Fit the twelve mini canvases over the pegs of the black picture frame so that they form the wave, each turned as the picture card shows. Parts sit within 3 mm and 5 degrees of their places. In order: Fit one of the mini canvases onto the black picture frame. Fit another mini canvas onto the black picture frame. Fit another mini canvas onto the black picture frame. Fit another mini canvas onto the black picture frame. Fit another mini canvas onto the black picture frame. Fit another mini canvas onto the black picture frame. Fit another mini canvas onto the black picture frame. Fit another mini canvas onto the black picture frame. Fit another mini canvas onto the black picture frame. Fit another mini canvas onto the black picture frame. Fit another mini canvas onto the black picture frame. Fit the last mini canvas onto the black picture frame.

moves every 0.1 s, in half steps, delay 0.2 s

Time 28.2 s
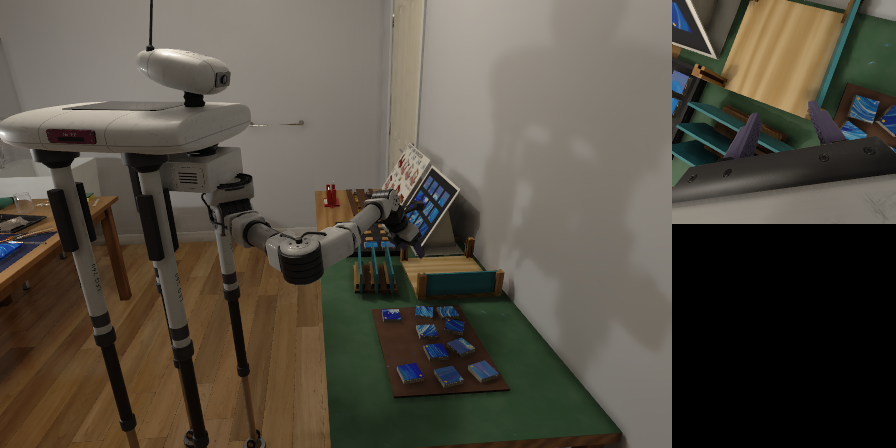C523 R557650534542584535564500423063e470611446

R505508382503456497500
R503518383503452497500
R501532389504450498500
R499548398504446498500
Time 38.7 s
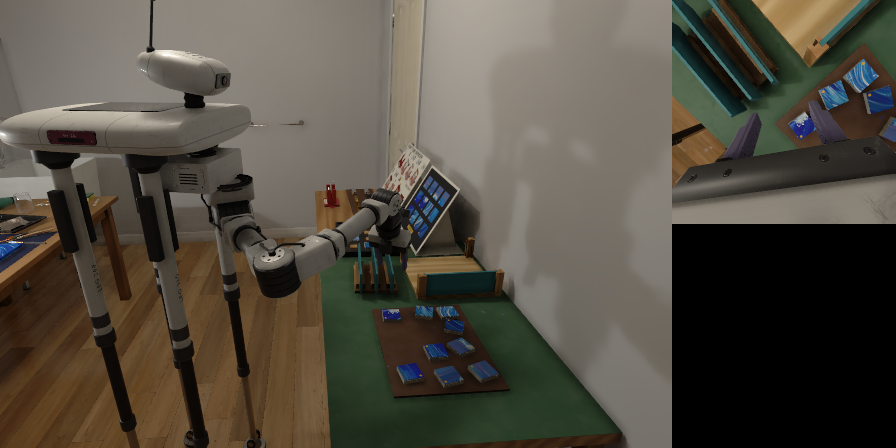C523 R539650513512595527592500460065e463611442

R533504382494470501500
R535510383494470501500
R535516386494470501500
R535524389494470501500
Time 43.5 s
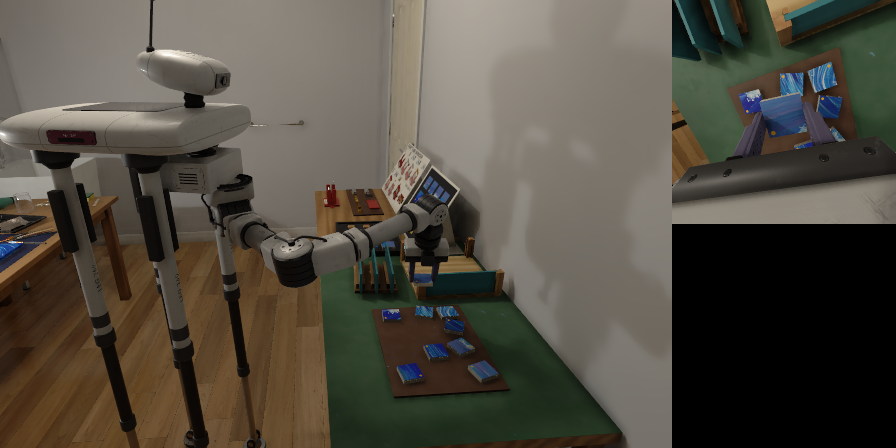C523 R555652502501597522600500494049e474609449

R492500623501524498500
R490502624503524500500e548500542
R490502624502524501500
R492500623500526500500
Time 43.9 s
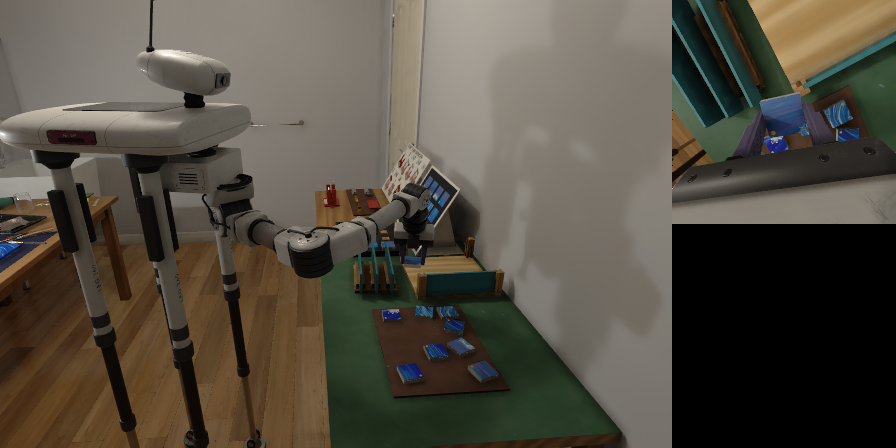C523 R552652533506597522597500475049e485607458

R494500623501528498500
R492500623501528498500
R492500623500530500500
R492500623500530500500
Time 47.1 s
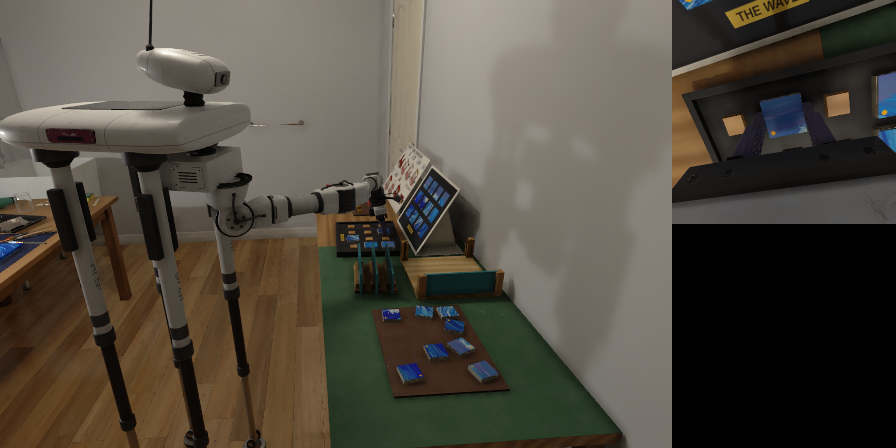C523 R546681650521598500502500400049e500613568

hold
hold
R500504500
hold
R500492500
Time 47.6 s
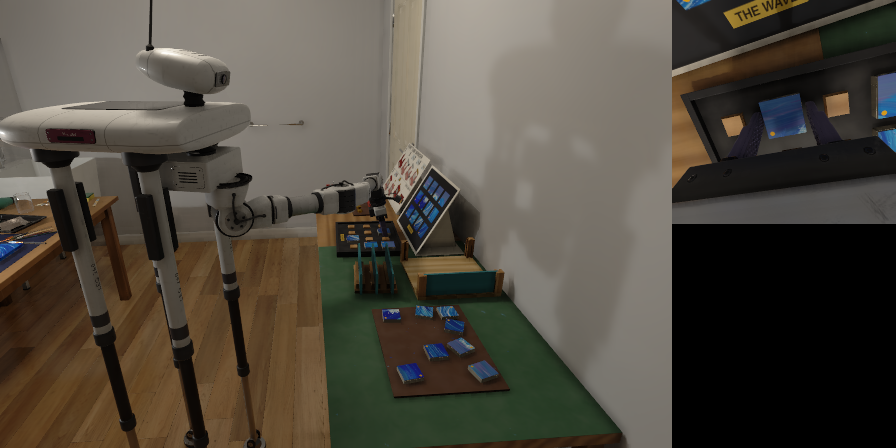C523 R547681650521598500502500400057e500613568

R500468500
R502436488501494498500
R502410463501484493500
R504404439502474488508
R504414420502470486500
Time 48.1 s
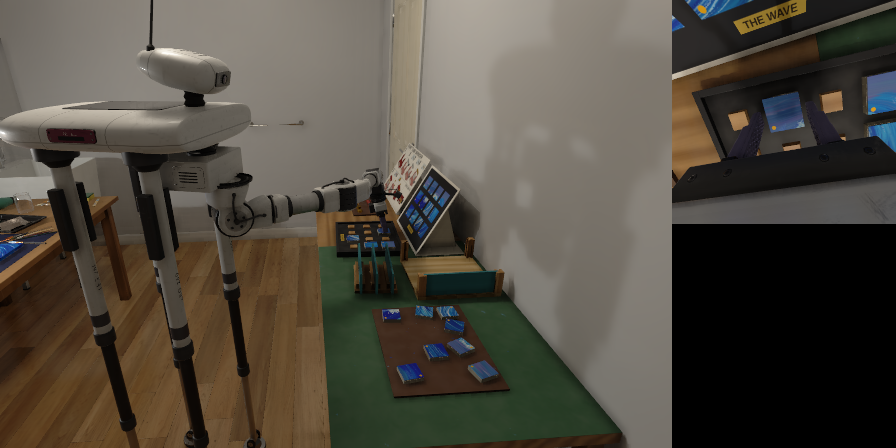C523 R547672648522597501505500400057e503606561

R503434406503468484500e533462369
R500454393504468485500
R501472386503468487500
R499484382503468487500
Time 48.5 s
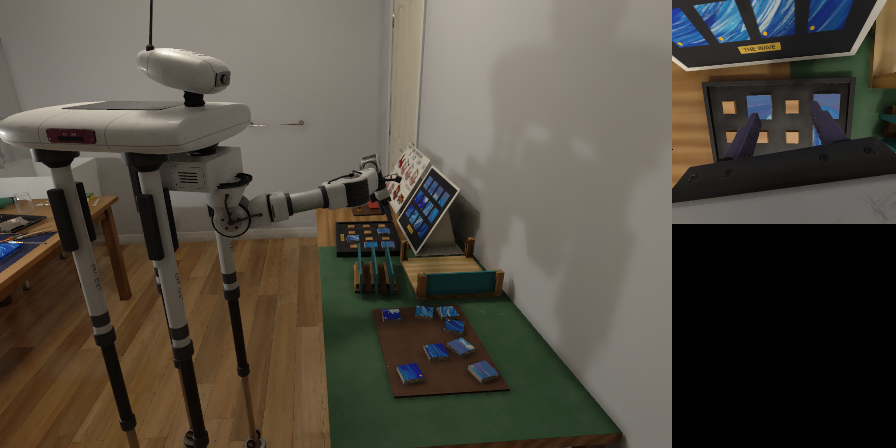C523 R547655630532594509527500404065e511597533

R498490384505468488500
R498492384506468489500
R496496382506468489500
R493498383506468489500
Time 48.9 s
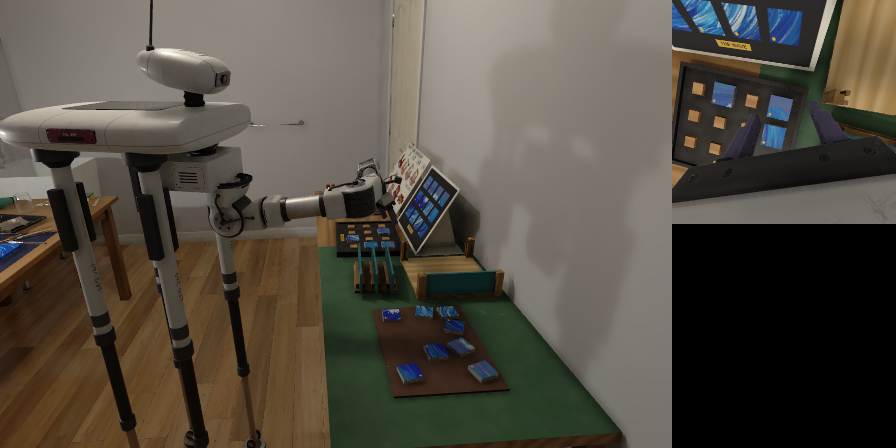C523 R547651606538590521549500413065e509596501

R492498384508468491500
R492498384508468494500
R492498384508468494500
R491498386508468494500
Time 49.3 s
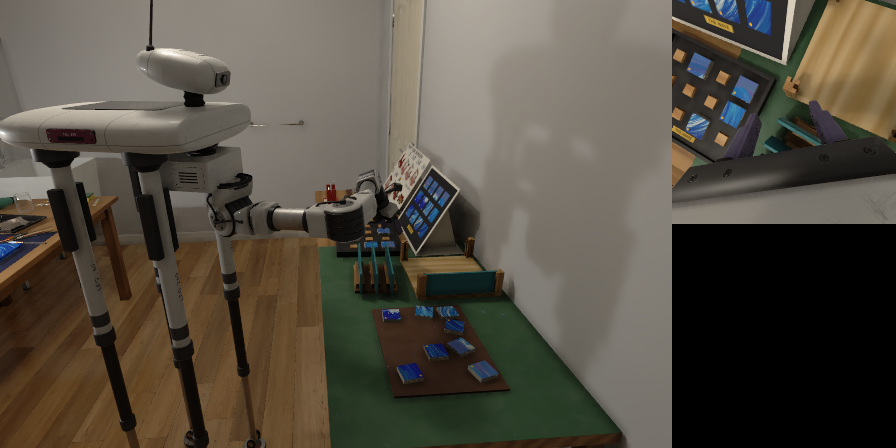C523 R545651580538586535568500427065e495600470

R488496386508468494500
R486496385507470495500
R485500384507470495500
R485504384508468496500
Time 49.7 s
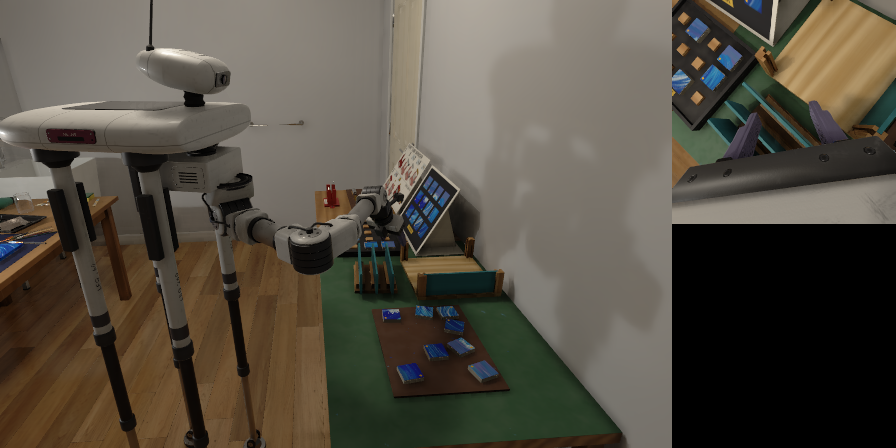C523 R543650558533582547582500443065e479606453

R484512385508468496500e416566464
R484520388507468498500
R484536391507468498500
R483552395506468499500
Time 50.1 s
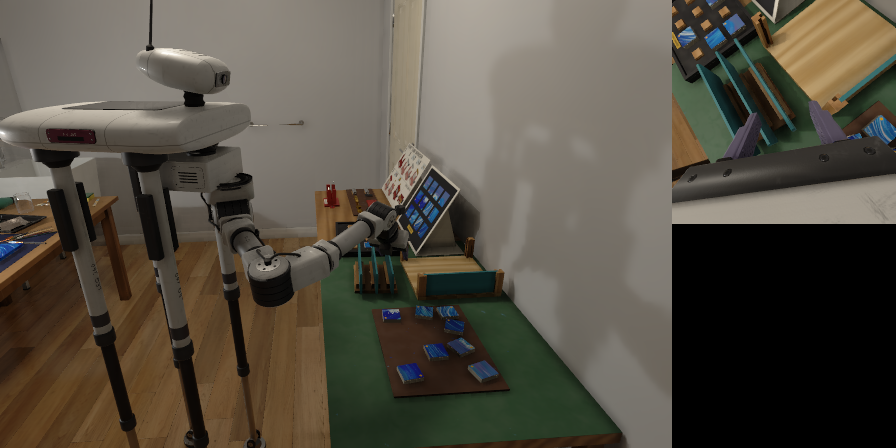C523 R539651530523577560594499465065e455621439

R484564406506470499500
R484572419507472501500
R489566439504476501500
R492548462502484501500
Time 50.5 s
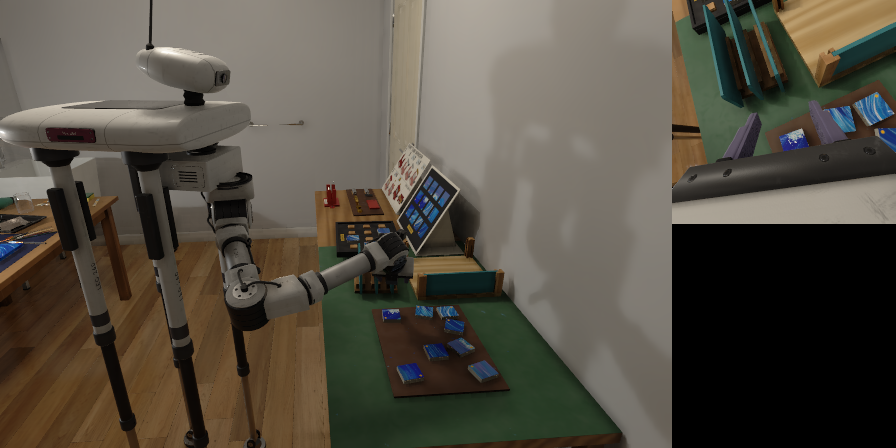C523 R536660511511573567599499484065e447630439

R497528482500490500500
R498512493
hold
hold
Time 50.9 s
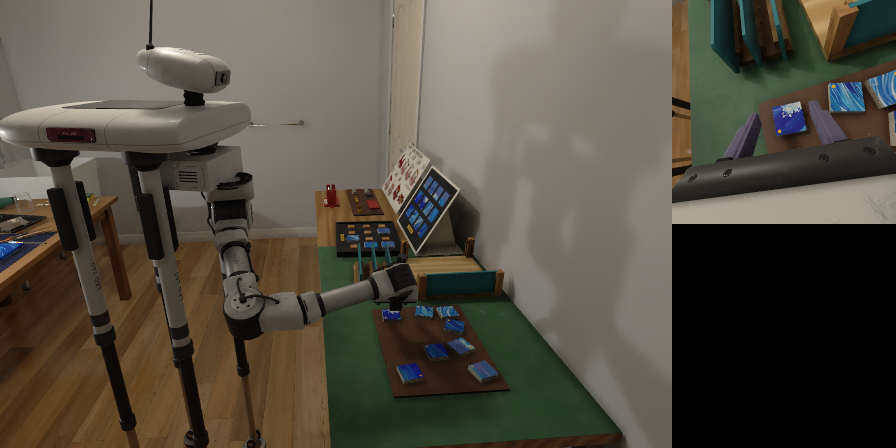C523 R534671501502571570600500498065e446636440

hold
R503512513
R504526524
R503532518
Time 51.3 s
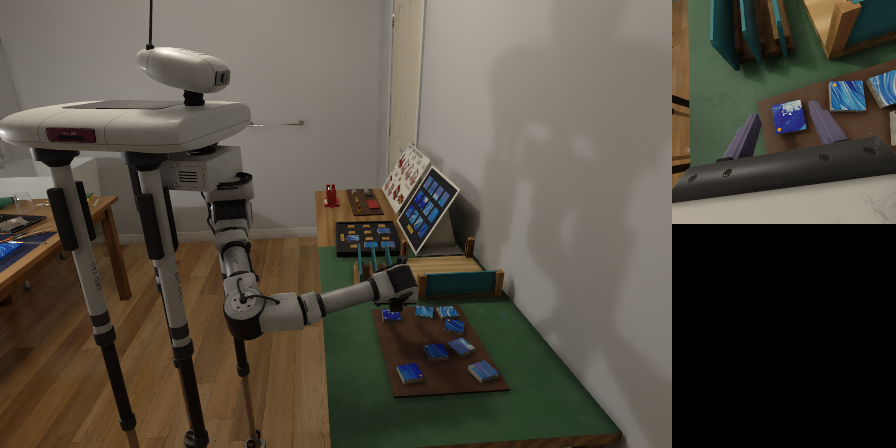C523 R534672502502572570600500498065e446636440

R503532505
R500534500
R500534500500500500460
R500522500500500500460
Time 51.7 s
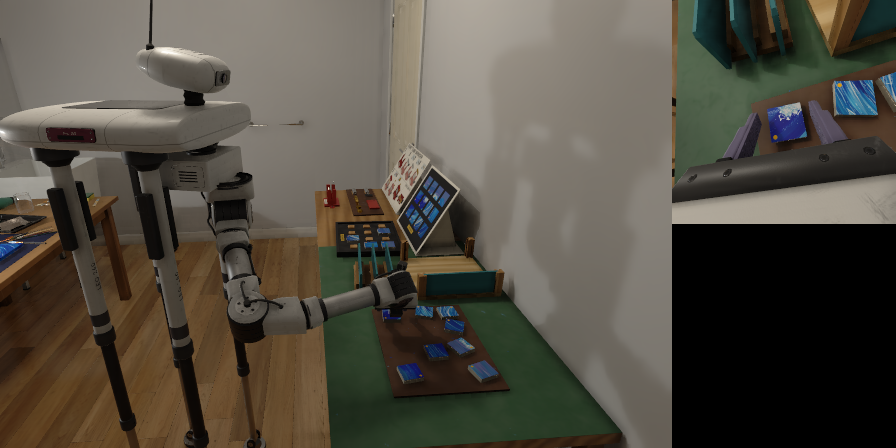C523 R535679505502572570600500498065e447640442

R500510500500500500460
hold
hold
R500500500500500500460
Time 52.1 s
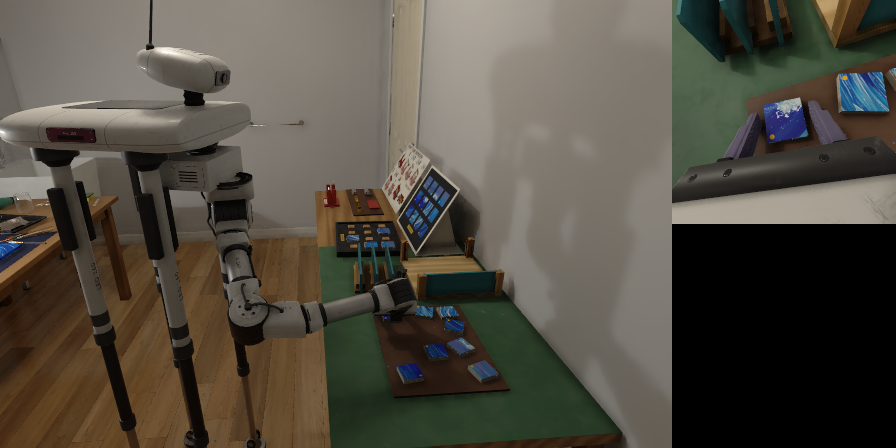C523 R535682505502572570600500498050e447641442

R500500500500500500490
R500500500500500500490
R500500500500500500490
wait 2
R500476500
R499446504
R499416517500506500500
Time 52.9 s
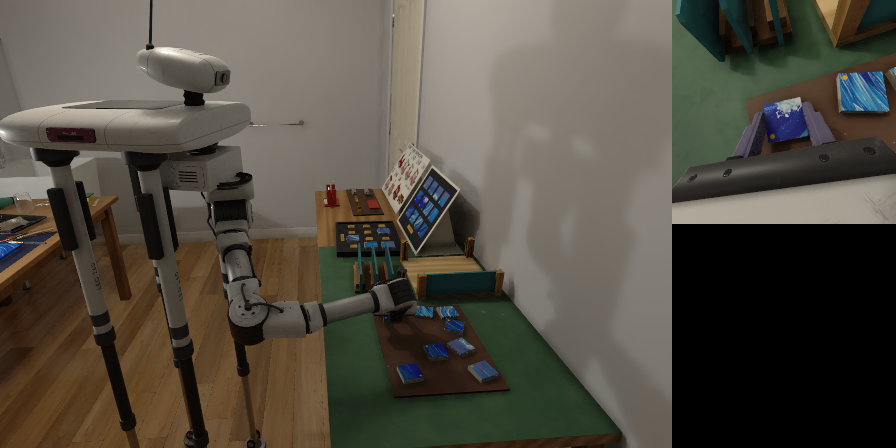C523 R535681505502571570600500498049e447640442

R497398534500510500500
R495394550500514500500
R493402565502516501500
R494424586502516501500
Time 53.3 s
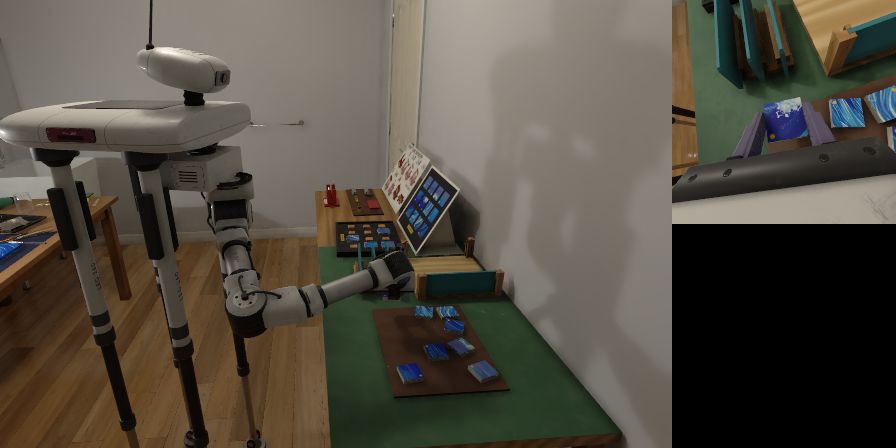C523 R534660511506572569600500491049e448631439

R492448603501518498500
R492470616501520498500
R493484619501520498500
R491496620500522500500
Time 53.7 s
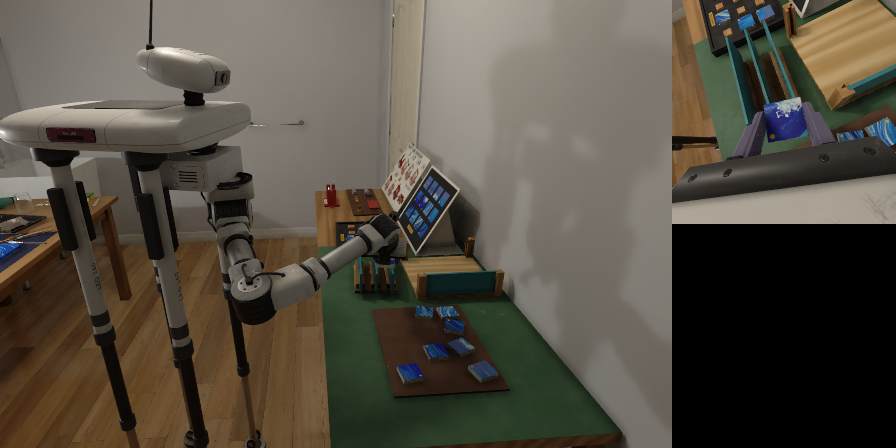C523 R533648532516572568597500477049e454623439

R493502619500524500500
R494506620501524498500e577470538
R494506620501526498500e585474547
R495506618501528498500e596476566
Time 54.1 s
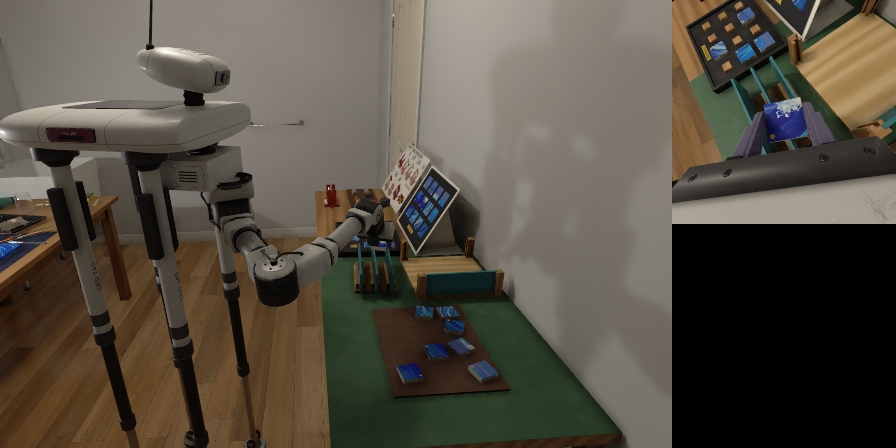C523 R531648555525572564593500464049e464617443

R497504620501530498500
R498506618500532500500
R498506618500534500500
R501506618501536498500
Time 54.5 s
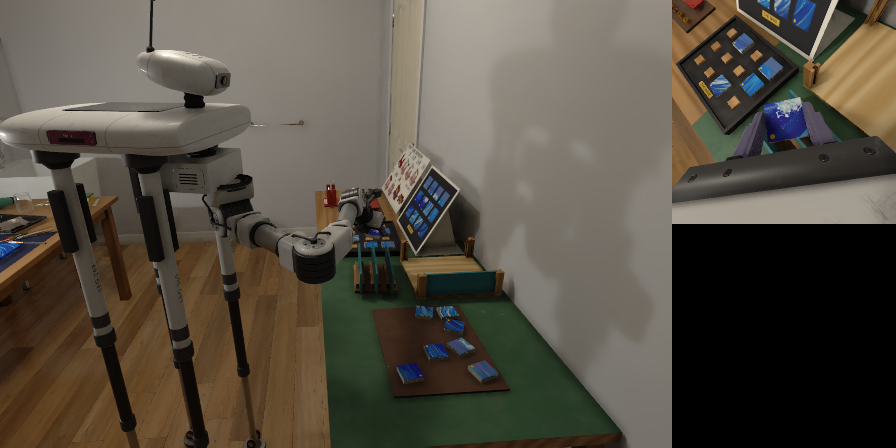C523 R530649584540572557582500443049e489611463

R501504618501536498500
R499506617501538498500
R499510617500542500500
R501518615500544500500
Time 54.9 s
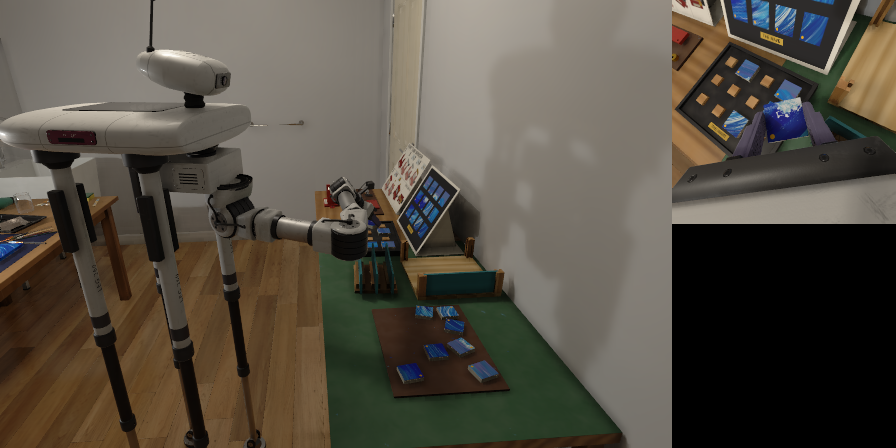C523 R530650609554572545564500423049e507612494

R502528611500544500500
R501542605501546498500
R501556599501548498500
R499568585498546499500
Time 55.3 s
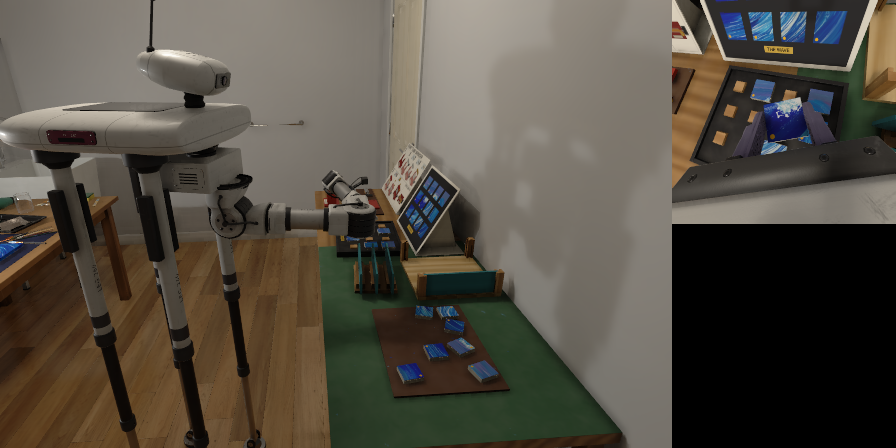C523 R530655631564572528540500408049e512614522

R501574568497544500500e461514629
R501560545500534500500e467500590
R501540524500522500500
R502522507500510500500
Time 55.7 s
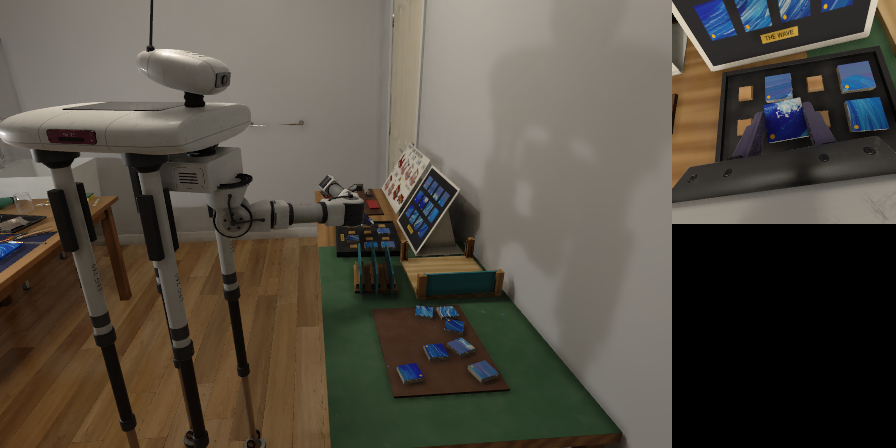C523 R530668648570571505508500400049e506619554

hold
hold
hold
R506516502
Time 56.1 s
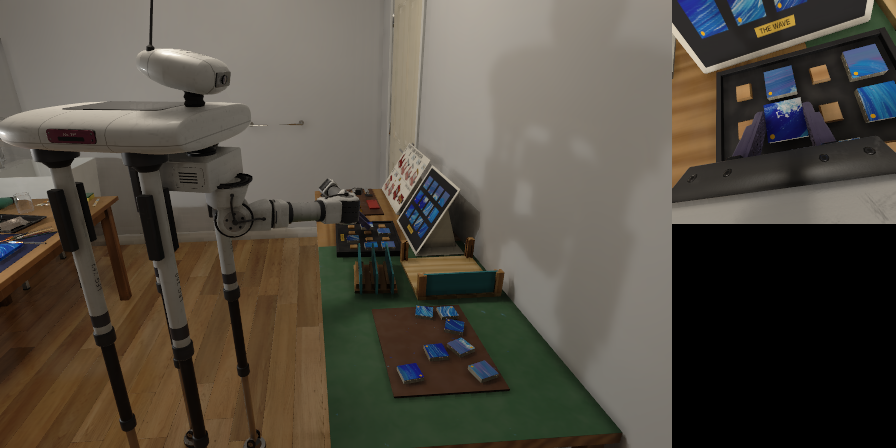C523 R530672650570571501501500400049e503620561

R510532503
R509532502
R503524500
R500518500
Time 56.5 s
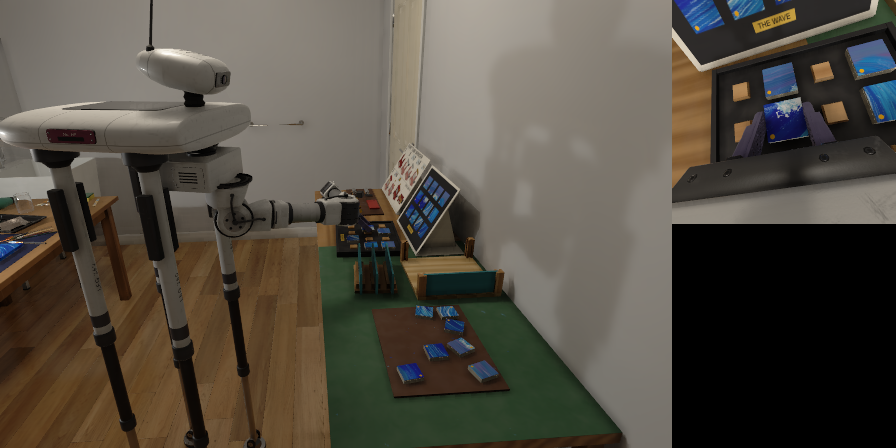C523 R531677650570571501501500400049e502622562

R500516500
hold
hold
R501506498500500500510
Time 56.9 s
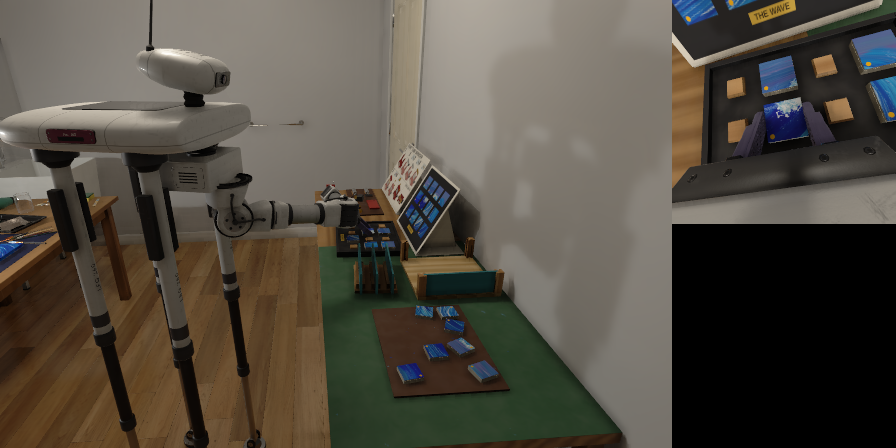C523 R531679650570571501502500400049e502623562

R501506498500500500508
hold
hold
R500490500
R501468498
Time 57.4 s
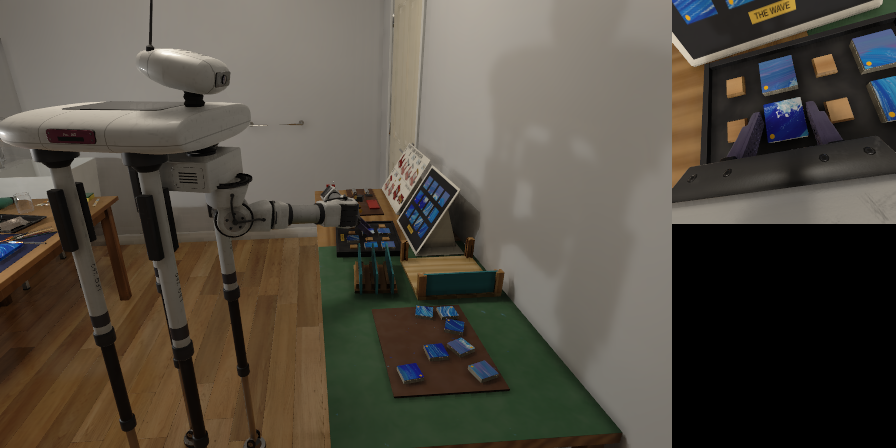C523 R531680650570571501502500400057e502623562

R506438484502504501500
R513418456500510500500e520450470
R521412431500516500500e526430454
R525414420500518500500e526430444
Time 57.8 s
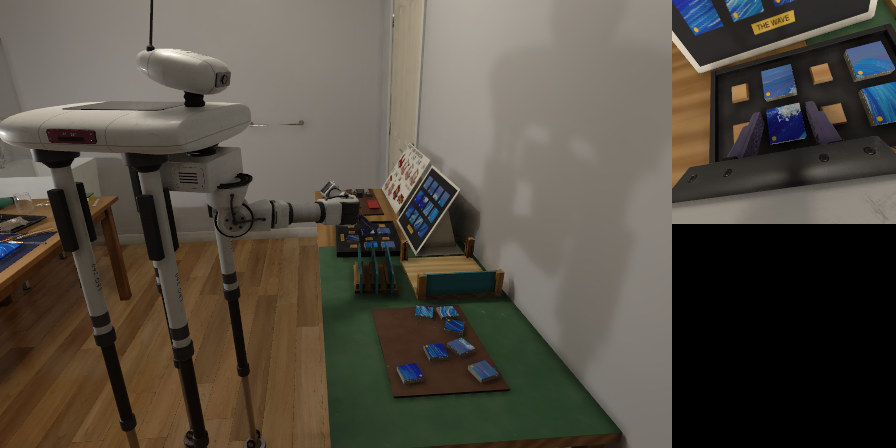C523 R532673649570571500500500400057e503620560

R527424411500518500500e521428437
R531440401499520502500e518432429
R534458390499520502500e513432422
R536472384500518500500e510448410
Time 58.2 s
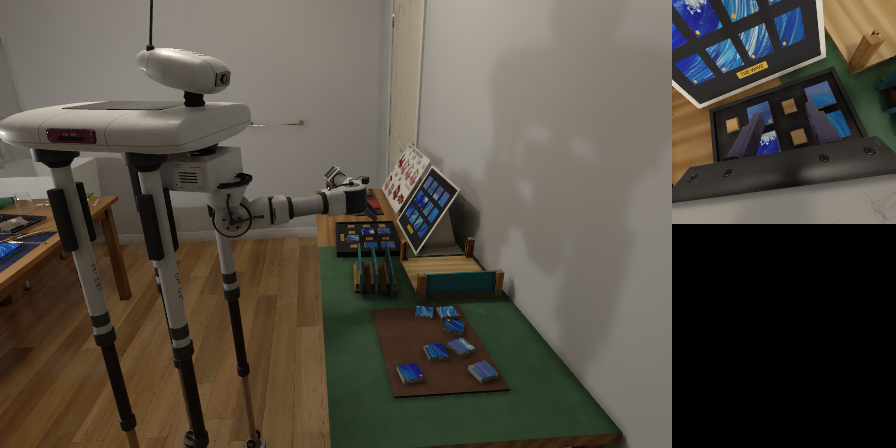C523 R537653630570571491487501401057e509602544

R536482382500516500500
R536492382499516502500
R536496384497514500500
R535498383498514499500
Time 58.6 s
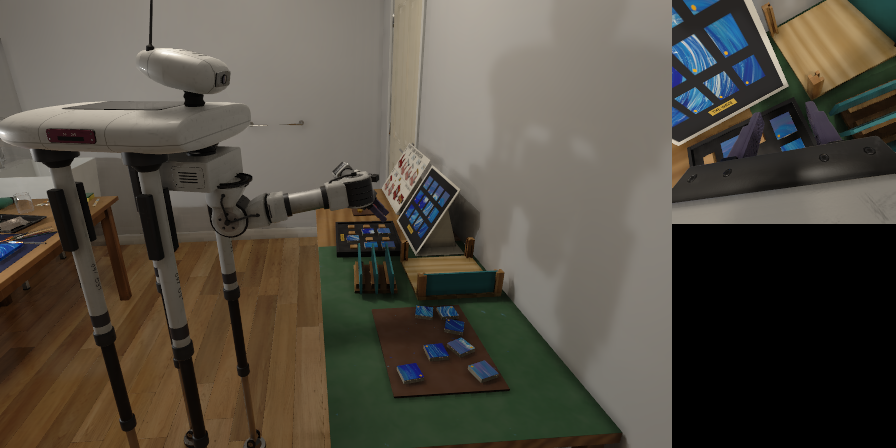C523 R545648605568571483474501403057e511594524

R535498383500512500500
R535498383500510500500
R533500385500508500500
R532500383500508500500
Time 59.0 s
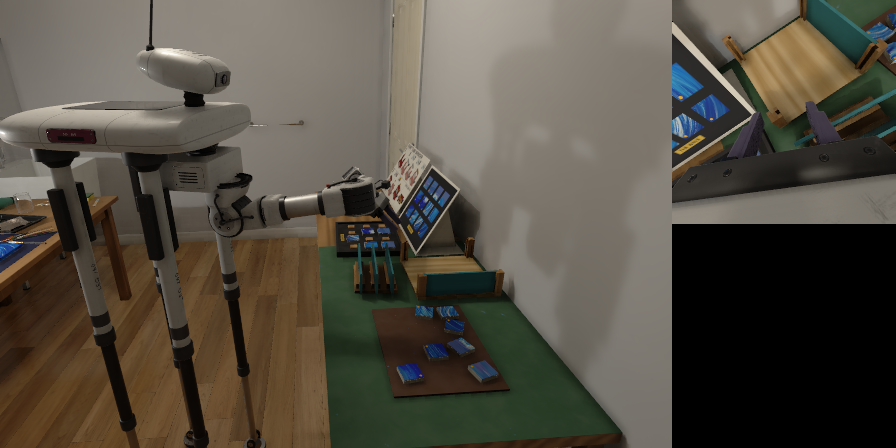C523 R553647580566571476466500406057e508593502

R532500383497506500500
R531500385497504500500
R531500385500504500500
R531500385
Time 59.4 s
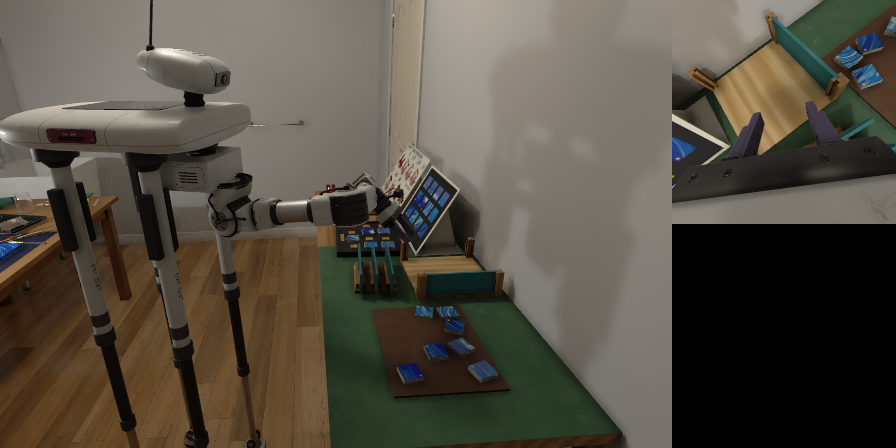C523 R560647555565571472461500408057e501591482

R531504385e443494421
R529512387
R529522387498498499500
R530534389498496499500
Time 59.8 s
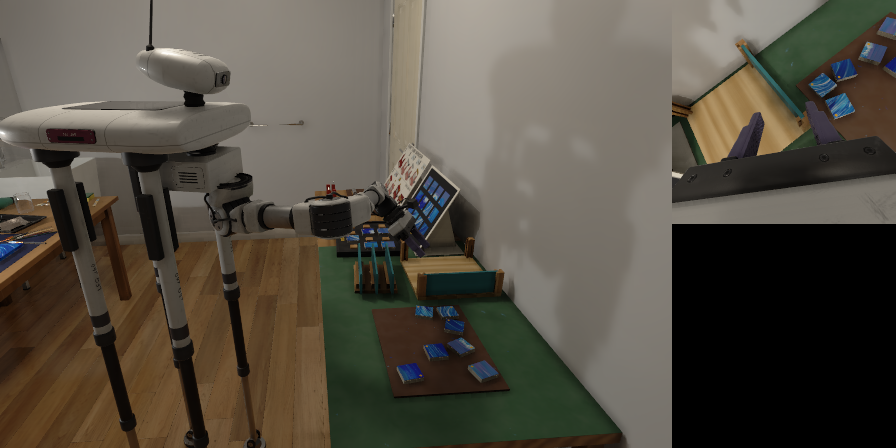C523 R565648533564571472460500408057e492591468

R527546395500496500500
R526556400500496500500
R523562407500494500500e458530463
R521568416e466530472
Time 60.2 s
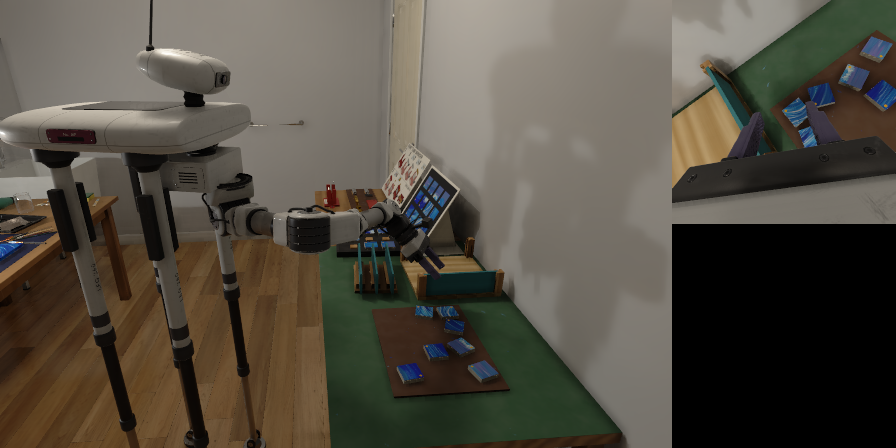C523 R572656506565571473462500407057e478597452

R517558433501496498500
R512542458
R505522478498498499500
hold
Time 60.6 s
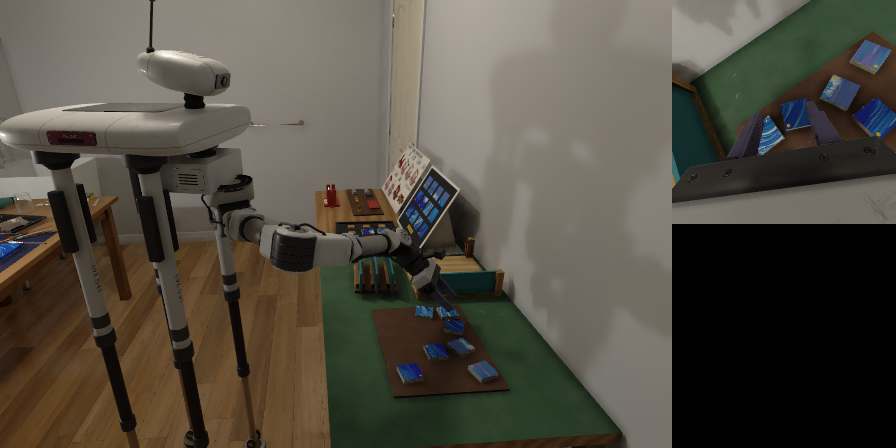C523 R576669490566571476465500406057e472603447

R500502500
hold
hold
R509510495
R518522491
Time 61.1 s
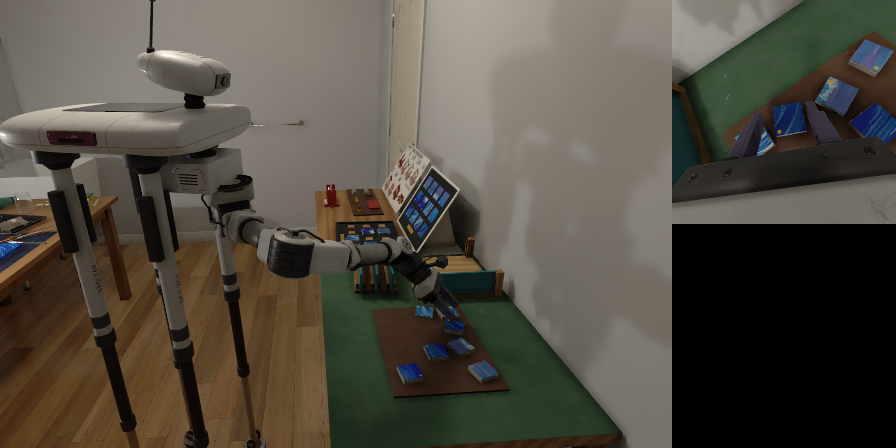C523 R577671488567570476466500406057e472604447

R514530493
R504530498
R500528500
R500528500
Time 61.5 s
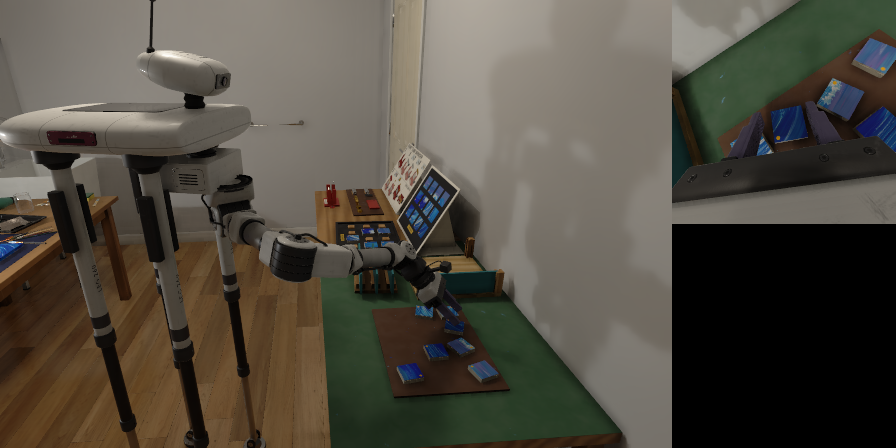C523 R579676487567571476466500406057e473608448

R500524500
R500518500
R498510499
hold
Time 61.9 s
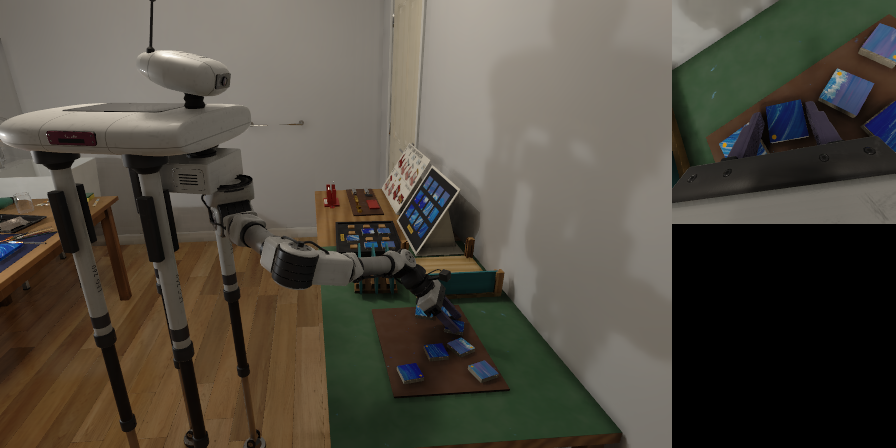C523 R579681487567570476466500406057e473611448

hold
R500500500500498500460
R500500500500498500460
R500500500500500500460
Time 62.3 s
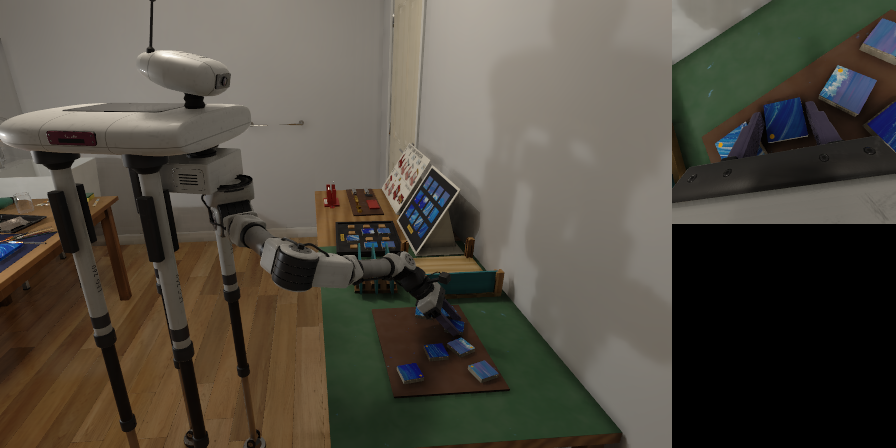C523 R579682487567570476467500406057e473612448

hold
R500500500500500500460
R500500500500500500490
R500500500500500500490
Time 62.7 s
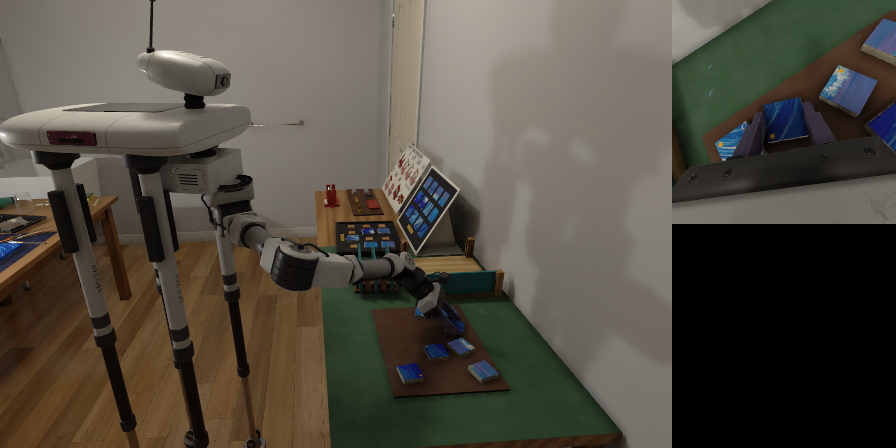C523 R579682487567570476467500406049e473612448

R500500500500500500490
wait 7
R500474500
R498444506
R487416525500496497500e493444496
R474402546498492496500e490436497
R465404564498492496500e495438503
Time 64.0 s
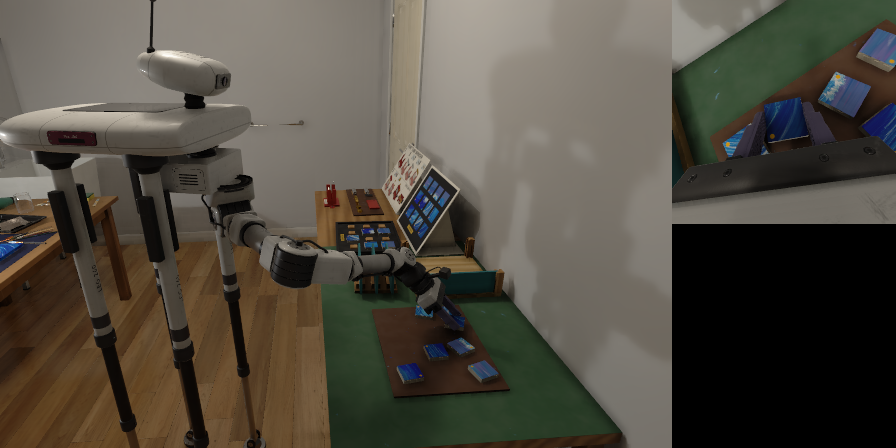C523 R579675488567570476467500406049e472605447

R459418580498492496500e502450510
R453438594499490494500e510464513
R447454604499490494500e522474521
R443468609498490496500e536482532
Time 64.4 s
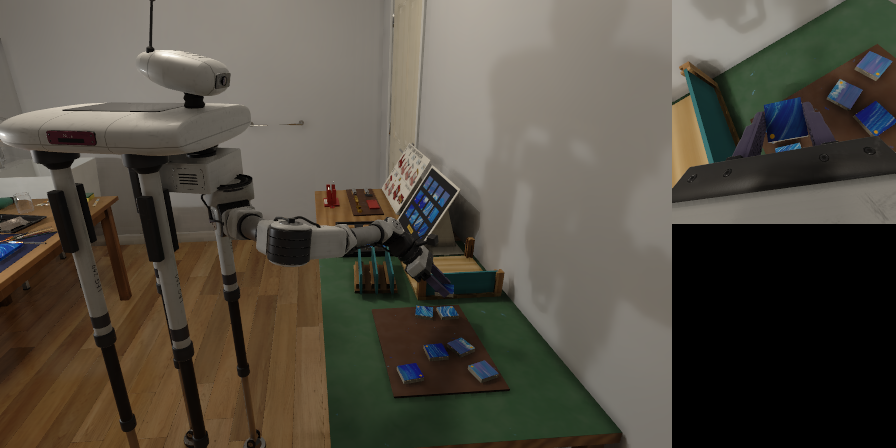C523 R571655503571567480473500404049e472594449

R444478612498492496500e545488537
R444484612500492497500e553492546
R444488612500492497500e557492553
R442488613500492497500e563494565
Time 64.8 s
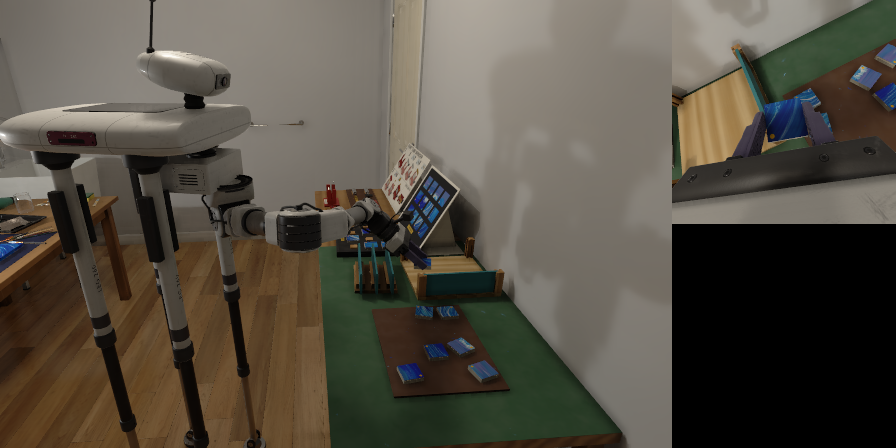C523 R560649523574565484479500402049e478591454

R442488613500492500500e564496574
R444488612500492500500e563496584
R444488612500492500500e561496592
R444490615500492503500e559498601
